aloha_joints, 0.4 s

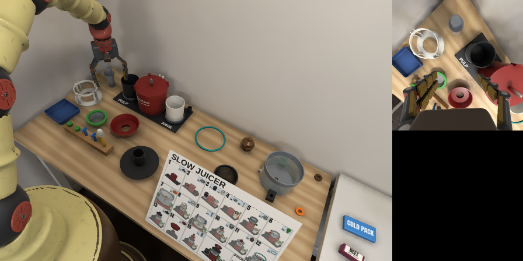R joints -19 34 26 69 0 50 -25, 683 227 167, 0 0 -100, 69 -72 0, 106. Torso joints 252. Base. Camera 8 -369 904, 61 17 -78, 37 -92 9
[-0.334, 0.599, 0.460, 1.205, -0.003, 0.876, -0.432, 0.80, 0.252, 0.000, 0.000, 0.000]

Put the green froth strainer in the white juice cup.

[-0.416, 0.439, 0.571, 1.416, -0.006, 0.717, -0.274, 0.80, 0.252, 0.000, 0.000, 0.000]
